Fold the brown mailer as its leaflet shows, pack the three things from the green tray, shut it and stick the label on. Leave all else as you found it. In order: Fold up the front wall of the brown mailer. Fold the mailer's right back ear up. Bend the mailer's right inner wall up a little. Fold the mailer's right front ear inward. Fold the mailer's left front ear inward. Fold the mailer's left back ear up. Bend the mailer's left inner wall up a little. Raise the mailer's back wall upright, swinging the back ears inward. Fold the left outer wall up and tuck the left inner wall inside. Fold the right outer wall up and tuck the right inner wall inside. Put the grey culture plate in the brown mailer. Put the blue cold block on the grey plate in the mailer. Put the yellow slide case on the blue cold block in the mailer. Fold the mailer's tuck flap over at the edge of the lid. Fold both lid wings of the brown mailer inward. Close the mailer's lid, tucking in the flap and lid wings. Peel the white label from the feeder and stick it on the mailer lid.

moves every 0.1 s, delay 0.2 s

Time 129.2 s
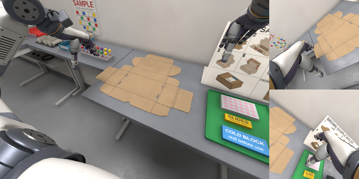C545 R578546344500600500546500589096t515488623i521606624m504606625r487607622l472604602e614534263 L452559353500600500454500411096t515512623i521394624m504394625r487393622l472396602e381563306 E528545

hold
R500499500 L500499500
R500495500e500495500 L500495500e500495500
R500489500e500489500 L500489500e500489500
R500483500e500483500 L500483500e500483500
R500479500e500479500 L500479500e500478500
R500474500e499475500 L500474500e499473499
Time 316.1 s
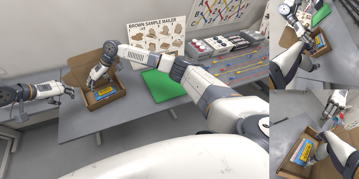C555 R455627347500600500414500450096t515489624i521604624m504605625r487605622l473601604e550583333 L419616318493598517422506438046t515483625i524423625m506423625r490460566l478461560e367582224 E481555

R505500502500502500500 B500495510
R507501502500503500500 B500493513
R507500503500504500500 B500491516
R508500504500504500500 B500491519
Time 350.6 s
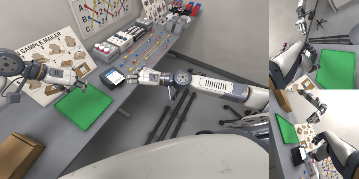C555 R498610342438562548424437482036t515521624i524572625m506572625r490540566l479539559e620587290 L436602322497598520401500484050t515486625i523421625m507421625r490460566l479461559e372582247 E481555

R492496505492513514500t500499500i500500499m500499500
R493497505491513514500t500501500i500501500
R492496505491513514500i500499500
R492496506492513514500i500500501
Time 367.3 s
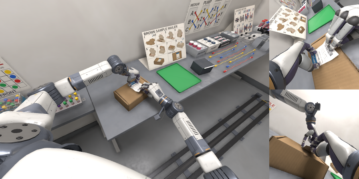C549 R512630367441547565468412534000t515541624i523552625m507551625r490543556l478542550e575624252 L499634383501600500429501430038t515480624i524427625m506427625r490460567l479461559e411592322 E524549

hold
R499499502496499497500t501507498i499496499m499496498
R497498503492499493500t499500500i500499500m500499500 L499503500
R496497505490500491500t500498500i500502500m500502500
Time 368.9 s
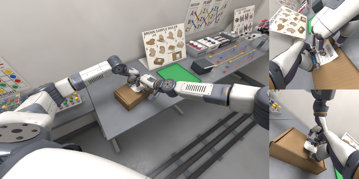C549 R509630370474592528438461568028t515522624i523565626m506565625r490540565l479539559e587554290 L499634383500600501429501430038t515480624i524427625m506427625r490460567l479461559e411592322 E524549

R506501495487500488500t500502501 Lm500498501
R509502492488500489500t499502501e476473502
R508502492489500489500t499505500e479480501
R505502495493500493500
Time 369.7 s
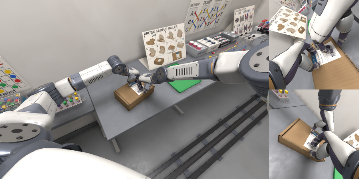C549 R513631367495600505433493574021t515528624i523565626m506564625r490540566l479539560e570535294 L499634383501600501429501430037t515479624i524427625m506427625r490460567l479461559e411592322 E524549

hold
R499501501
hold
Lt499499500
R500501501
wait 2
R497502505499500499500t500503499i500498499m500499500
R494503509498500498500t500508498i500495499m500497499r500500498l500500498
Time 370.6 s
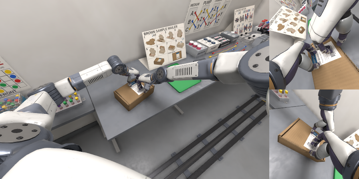C549 R513631367495600505433493573021t515529625i523565626m506564625r490540566l479539560e570536294 L499634383501600501429501430037t515479624i524427625m506427625r490460567l479461559e411592322 E524549

R492505510498500498500t500503500i500498500m500499500r499500500l501500500
R494507508498500498500t501507498i500497499m500497499r500500499l500500499e492513504 Lm500497500
R496510505t500498501i500500501m500499501r500500501l500500501
R498510504t500503499i500498499m500498499 Lt499500500
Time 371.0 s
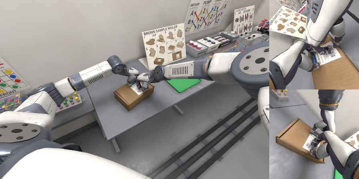C549 R511632369497600503432496574014t515534624i523562625m506563625r490540565l479539559e566539295 L499634383501600501429501430037t515479624i524427625m506427625r490460567l479461559e411592322 E524549

R500507501t499495502i500502501m500501501 L498503502
R502504499t500498501i501501500m500500501 L497503504m500499501
R504503497t500497501i501502501m500501501e507501499 L495503506m500500501
R504502496t500493501i501504501m500503500e509501499 L495503506
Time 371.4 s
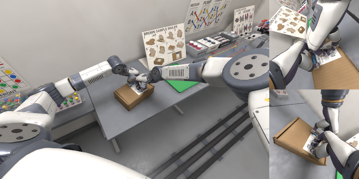C549 R510635370498600503432497574011t515535624i523560625m506562625r490540566l478539559e566542296 L498634383501600500429501430038t516479624i524427625m506425625r490460567l479461559e411592322 E524549

R504494496t500493501i500504501e510494497 L496503505
R505484496t500492500i500506500m500505500e511487496 L498502502m500500501
R511475499t500497500i500504500e519485493 L499496500t498500500
R519473501t500496500i500504499m500504500e527490492 L501490498
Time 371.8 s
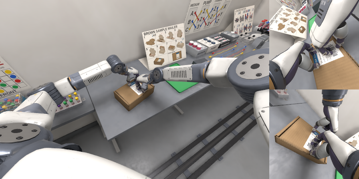C549 R511633369498600503432497574021t515529625i524565626m506564625r490540566l478539559e569540295 L497634384501600501429501430038t516480624i524427625m506427625r490460567l479461559e411592322 E524549

R529474503m500503500e535496489 L508489492t500501500
R536475504t500496500i500504500m500505500e538502488 L515493485t501500500m500501499
R539476504t500496500e539508487 L517501481
R539476505t500495500i500505500m500505500e535506486 L514506484
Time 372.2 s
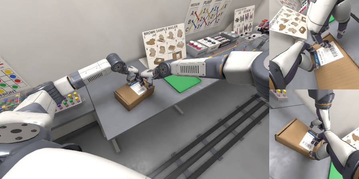C549 R520623369498600503432497574030t515524625i524569625m506569625r490540566l478539559e582537291 L499631382501600500429501430038t514480624i524427625m506426626r490460567l479461559e412592322 E524549

R539475505t500496500m500504500 L508511490
R536477505 L504512496
R524485503 L501509499
R510494501 L500503499
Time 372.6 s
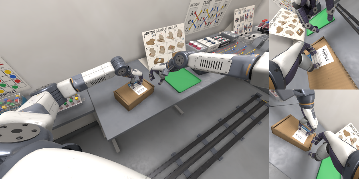C549 R535613371498600503432497574040t515519625i524574625m506575625r490540566l478539559e594539286 L504633377500600500429501430038t515480624i524427625m506427625r490460567l479461559e413594322 E524549

L501495498
L503488496
L510487490
L515494483e506500504
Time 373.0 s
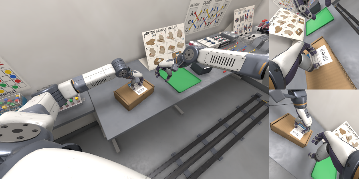C549 R540611371498600502432497574041t515519625i524575625m506575625r490540566l478539559e595539285 L504633376500600500429500430037t515479624i524427625m506427625r490460567l479461559e413594322 E524549

L516502482
L512507488
L507512493
L502513497
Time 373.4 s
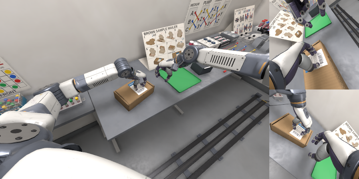C549 R540610371498600502432497574041t515519625i524575625m506575625r490540566l478539559e595539285 L509631371500600501429501430037t515479624i524427625m506427625r490460567l479461559e415594323 E524549

L500509499
L500504500
hold
hold
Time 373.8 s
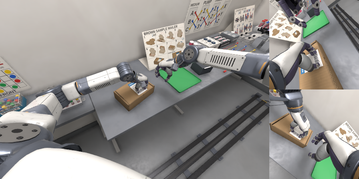C549 R540610371498600503432497574041t515519625i524575625m506575625r490540566l478539559e595539285 L511634370501600501429501430037t515479624i524427625m506427625r490460567l479461559e416596323 E524549

hold
Lm500499501
L499498500t501501500i500499500m500498501
L499487500
L493476497t500502500i500498500m500497500
L482469492m500499500
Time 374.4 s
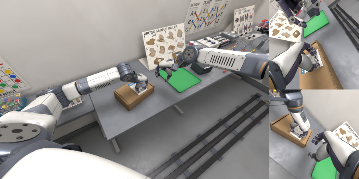C549 R540610371498600502432497574041t515519625i524575625m506575625r490540566l478539559e595539285 L511634369500600500429500430038t515480624i524427625m506426626r490460567l479461559e416595323 E524549

L470470486t500502500i500498500m500499500
L462472482
L460473481t500502500i500498500m500498500
L459473481i500499500
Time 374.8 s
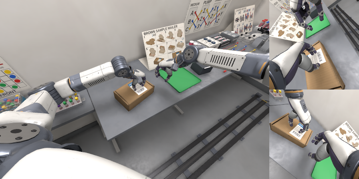C549 R540610371498600502432497574041t515519625i524575625m506575625r490540566l478539559e595539285 L503622366500600501429501430042t515482624i524425625m506425626r490460567l479461559e406588321 E524549

L459474481t500502500i500498500
L459473480i500499500
L468479484
L483488491
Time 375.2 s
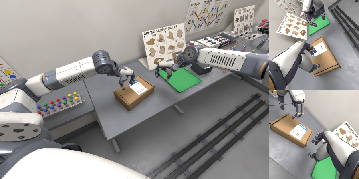C549 R540610371498600502432497574041t515519625i524575625m506575625r490540566l478539559e595539285 L486612358501600501429501430046t515484624i524423625m506423626r490460567l479461559e389575312 E524549

hold
hold
hold
hold
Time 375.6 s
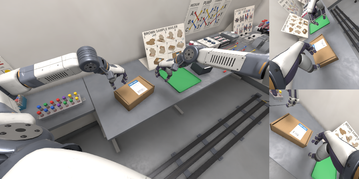C549 R540610371498600502432497574041t515519625i524575625m506575625r490540566l478539559e595539285 L480608355500600501429501430046t515484624i524423625m506423626r490460567l479461559e385570309 E524549

L499500500
hold
hold
hold
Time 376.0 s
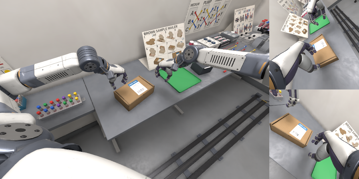C549 R540610371498600502432497574041t515519625i524575625m506575625r490540566l478539559e595539285 L480608355500600500429501430046t515484624i524423625m506423626r490460567l479461559e385570309 E524549

hold
hold
hold
hold
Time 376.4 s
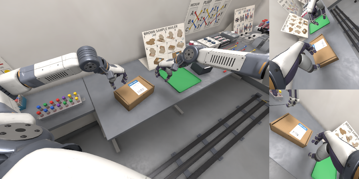C549 R540610371498600502432497574041t515519625i524575625m506575625r490540566l478539559e595539285 L480608355500600500429500430046t515484624i524423625m506423626r490460567l479461559e385570309 E524549

hold
hold
hold
hold
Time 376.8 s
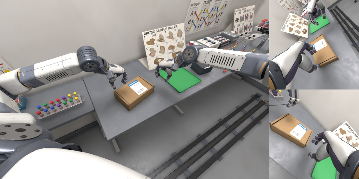C549 R540610371498600502432497574041t515519625i524575625m506575625r490540566l478539559e595539285 L480608355500600500429501430046t515484624i524423625m506423626r490460567l479461559e385570309 E524549

hold
hold
hold
hold
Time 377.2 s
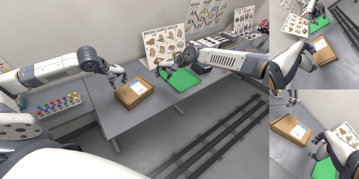C549 R540610371498600502432497574041t515519625i524575625m506575625r490540566l478539559e595539285 L480608355500600500429501430046t515484624i524423625m506423626r490460567l479461559e385570309 E524549

done
